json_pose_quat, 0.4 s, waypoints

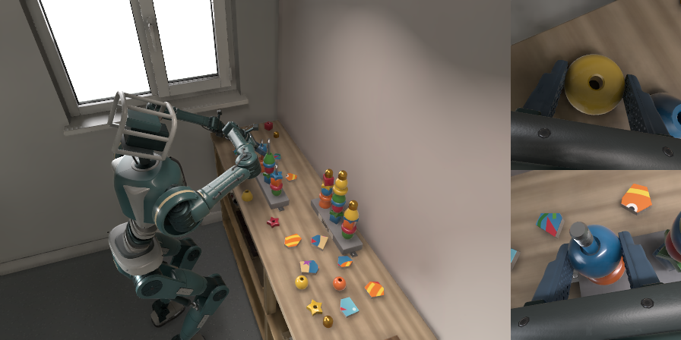R 589 47 151, 67 -21 -71, -29 -96 0, 46. L 626 446 28, 58 38 -72, 54 -84 0, 57. Base. Camera -222 -1103 1166, 43 65 -63, 82 -57 -3
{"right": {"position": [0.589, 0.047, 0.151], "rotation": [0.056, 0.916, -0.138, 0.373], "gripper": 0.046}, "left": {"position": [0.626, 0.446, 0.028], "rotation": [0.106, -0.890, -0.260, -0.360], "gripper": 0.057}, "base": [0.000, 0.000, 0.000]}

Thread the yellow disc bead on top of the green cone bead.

{"right": {"position": [0.588, 0.047, 0.119], "gripper": 0.036}, "left": {"position": [0.620, 0.419, 0.077], "rotation": [0.099, -0.895, -0.242, -0.362], "gripper": 0.047}}
